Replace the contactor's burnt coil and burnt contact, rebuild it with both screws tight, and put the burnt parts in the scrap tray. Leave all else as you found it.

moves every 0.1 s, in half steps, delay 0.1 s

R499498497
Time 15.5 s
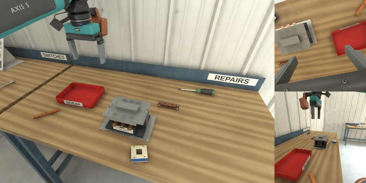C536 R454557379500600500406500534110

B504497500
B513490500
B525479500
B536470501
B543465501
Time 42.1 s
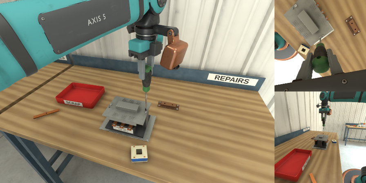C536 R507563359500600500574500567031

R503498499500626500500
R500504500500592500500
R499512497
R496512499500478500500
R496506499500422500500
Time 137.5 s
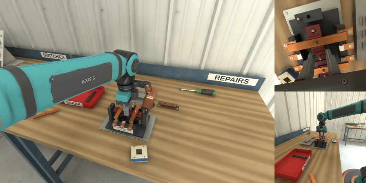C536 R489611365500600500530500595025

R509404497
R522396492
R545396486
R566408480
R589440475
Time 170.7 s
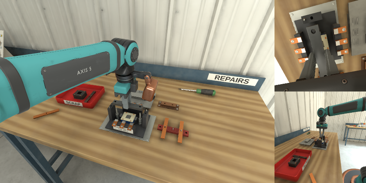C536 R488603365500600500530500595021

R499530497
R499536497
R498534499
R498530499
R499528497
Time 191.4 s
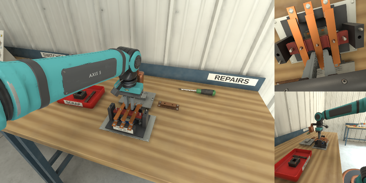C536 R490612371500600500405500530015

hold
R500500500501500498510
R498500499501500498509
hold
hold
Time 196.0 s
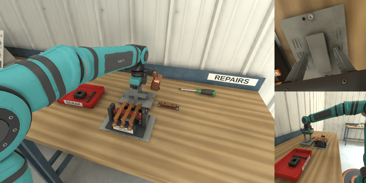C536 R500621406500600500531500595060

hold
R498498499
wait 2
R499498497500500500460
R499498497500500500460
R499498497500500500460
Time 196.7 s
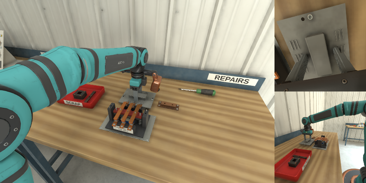C536 R499623406500600500531500595050

R499498497500500500490
R499498497500500500490
R498498499500500500490
hold
R500498500
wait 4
R498486499
R500470500
R500438500
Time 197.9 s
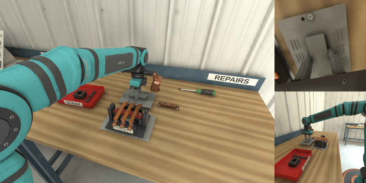C536 R500623406500600500531500595036

R501408496
R496380480
R491374459
R482384428
R474404403
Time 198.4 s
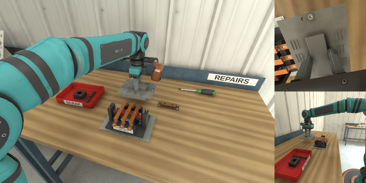C536 R499603403500600500531500595036

R468436382
R463466371
R463502371
R466526381
R474534409
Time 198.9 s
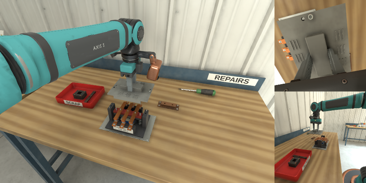C536 R492591378500600500531500595036

R481528439
R489514469
R496504486
hold
hold
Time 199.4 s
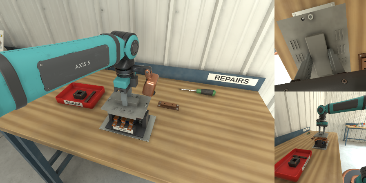C536 R489597365500600500531500595036

hold
R498500499
R498506499
R498518499
R499528497
R499532497
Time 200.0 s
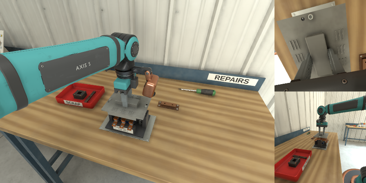C536 R489598365500600500531500595036

R499530497
R499520497
R499512497
hold
hold
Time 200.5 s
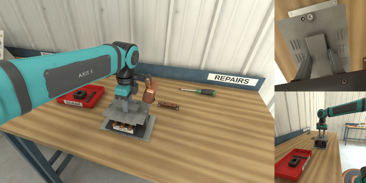C536 R489605365500600500531500595036

hold
R500500500500500500520
hold
hold
hold
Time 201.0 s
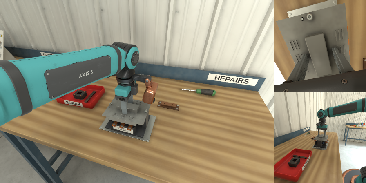C536 R489606365500600500531500595056

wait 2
R499486497
R501474498
R511456504
R530446512
R560448529
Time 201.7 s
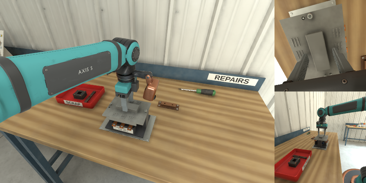C536 R490601365500600500531500595056

R591460543
R617478554500498500500
R630492559
R634504560
R634510560
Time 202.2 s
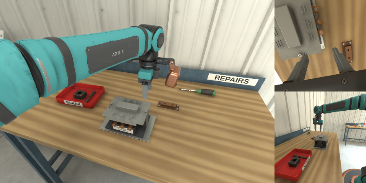C536 R513594376499600500530500596056

R633516562
R633520562
R631524561
R631526561
R631528561501498498500
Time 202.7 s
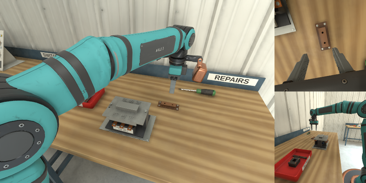C536 R543599390499600500530501596056

R631530561
R629532561
R629532561
R629532561
R629532561
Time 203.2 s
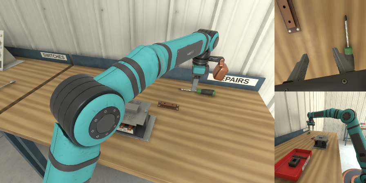C536 R574606405499600500529501596056

R624532559
R614530555
R590524541
R560516529
R529506514
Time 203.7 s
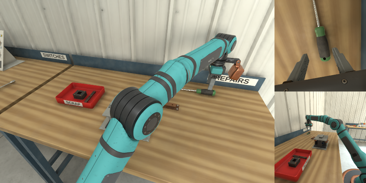C536 R600614417499600500529501596056

hold
hold
hold
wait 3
R496494499
hold
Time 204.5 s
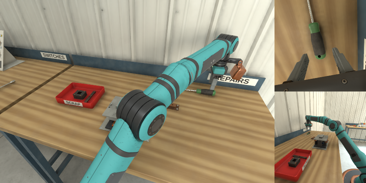C536 R602614418500600500529500596056

hold
R496496499
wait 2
R497504497
R497514495500502500500
R498530493
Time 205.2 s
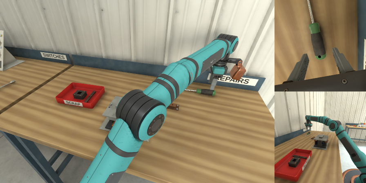C536 R602615418500600500529500596056

R500544494500504500500
R499552496
R499550497
R497538497
R499522497
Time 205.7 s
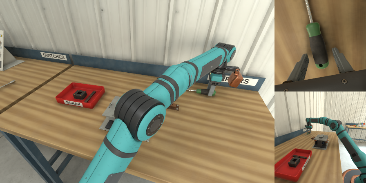C536 R602625417500600500531500595056

R499510497
hold
hold
hold
R496496499501500498460
R496496499501500498460
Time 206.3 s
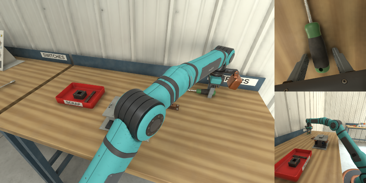C536 R602628417500600500531500595056

R496496499500500500460
R498496499500500500467
hold
hold
hold
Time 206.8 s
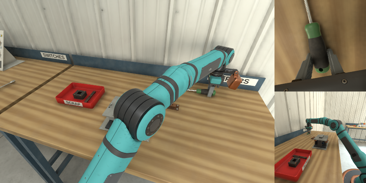C536 R602628417500600500531500595032

R496484499
R494470500501496498500
R483450501498486493500
R468438502496472486500
R447430506496452475500
R432428509498438468500
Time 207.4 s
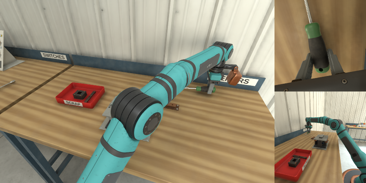C536 R600622417504600499523500597032

R421428509502430463500
R418426512505426461500
R417424514510426463500
R416424518514426465500
R413426519518426466500
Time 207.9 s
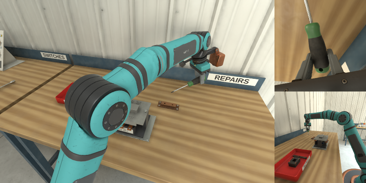C536 R584606420530595509470500595032

R411430521522426467500
R408438522527426471500
R408450522530426474500
R411468521532428479500
R416490518531434483500
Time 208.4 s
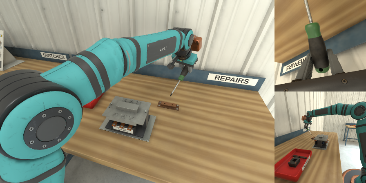C536 R564592425537581545422500563032

R434514514525450489500
R457530509516466495500
R477530505
R491524501504492501500
hold
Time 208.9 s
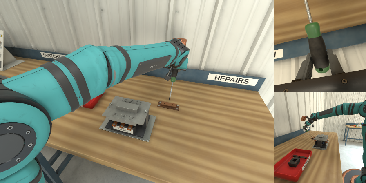C536 R551595428523569569405500531032

hold
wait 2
R497498497
R494498492
R492496485
R492494480497500501500
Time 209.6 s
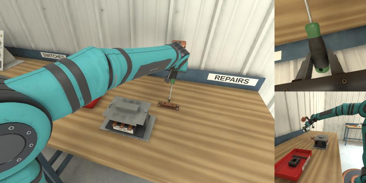C536 R551596428522569569405500530032

R489490475491500503500
R489486471484500505500
R487480464472500507500
R485474457463500511500
R483474450458500513500
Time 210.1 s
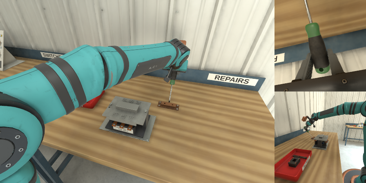C536 R549595423520574564405499530033

R482474447456500512500
R479476442455500514500
R479478442453500516500
R480482440453500516500
R480486440453500514500
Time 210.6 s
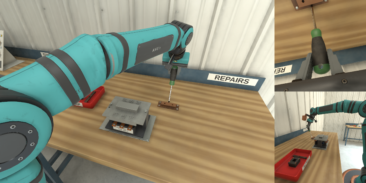C536 R545590411511593536405500530032

R477490442456500512500
R481494445459500514500
R483502456466500512500
R487508468476500509500
R491512482
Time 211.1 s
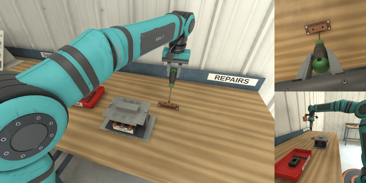C536 R541587399502600506405500531032

R494514492491500503500
R497516497
hold
hold
R498512499
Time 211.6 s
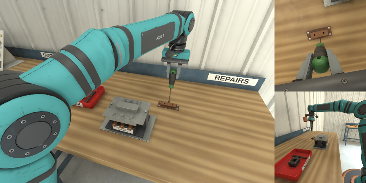C536 R540587397500600501405500531031

R498506499
R498496499497498501500
R494482494497492501500
R483466482500472500500
R469450466500448500500
R454440449498416499500
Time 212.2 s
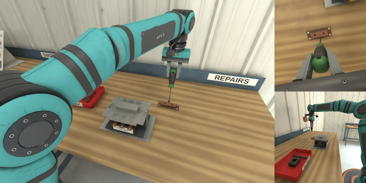C536 R540585396500600500403500525031

R443436438500394500500
R435432430499378502500
R433430425499374502500
R433432425499372502500
R433434425499372502500
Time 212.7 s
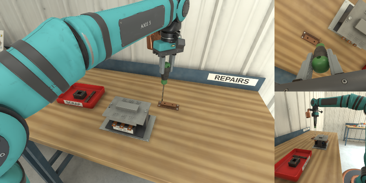C536 R528571382500600499415500447031

R433440425499372502500
R434450427500372500500
R435468430502376501500
R440484433499386502500
R453496446499410502500
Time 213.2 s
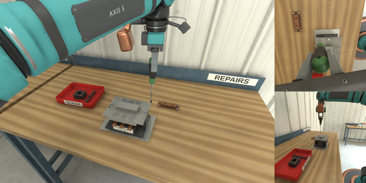C536 R513560366500600500499500400031

R468502464500438500500
R483502482500466500500
hold
R497498497
hold
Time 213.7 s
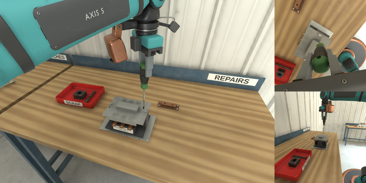C536 R507560358500600500544500410031

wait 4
R499498497
hold
hold
R502500501500490500500
R503504503500480500500
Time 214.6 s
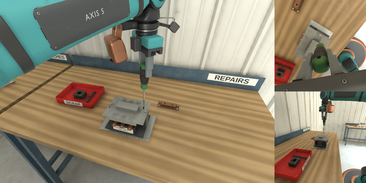C536 R507560358500600499544500410031

R507510504500470500500
R509512505501468498500
R507514504503474499500
R504514501
R500512500500494500500
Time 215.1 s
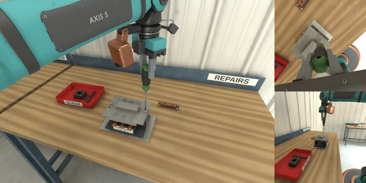C536 R508563359500600500561500421031

R499506497
hold
hold
R499502497500546500500
R499502496500590500500
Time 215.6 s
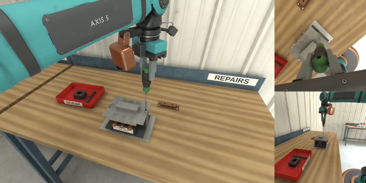C536 R509564359500600500562500422031

R500502494500624500500
R501502492500630500500
R499502491500632500500
R496502492500632500500
R496502492500632500500
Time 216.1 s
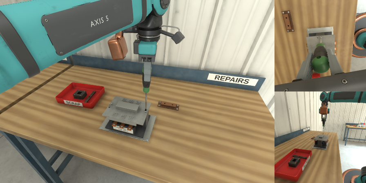C536 R509564358500600500474500404031

R496502494500630500500
R494502494500630500500
R493502496500632500500
R493502496500632500500
R492502497500632500500
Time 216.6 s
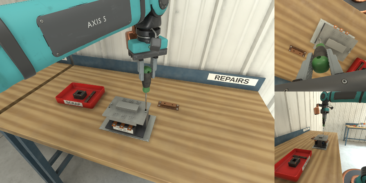C536 R508564357500600500404500472031

R492502497500630500500
R494502500500632500500
R494502500500632500500
R495502503497632501500
R495502503497630501500
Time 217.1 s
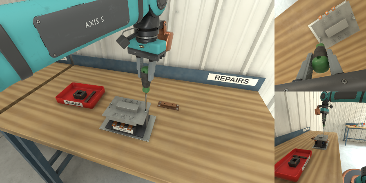C536 R507564358500600501426500567031

R497502503497630501500
R497502503500632500500
R497502503500632500500
R499502504498632499500
R501502504497630501500
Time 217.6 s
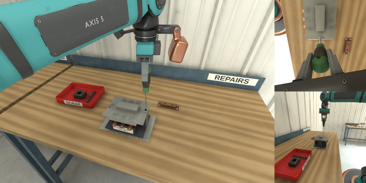C536 R506564359500600501518499598031

R501502503499632502500
R501502503500632500500
R502502501500632500500
R504502501499630502500
R504498499499602502500
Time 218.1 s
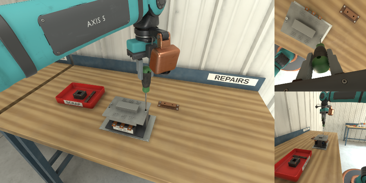C536 R507564360501600500593499536031

R501490498499558502500
R496486499500494500500
R494486498500432500500
R492492497500392500500
R493496496500374500500
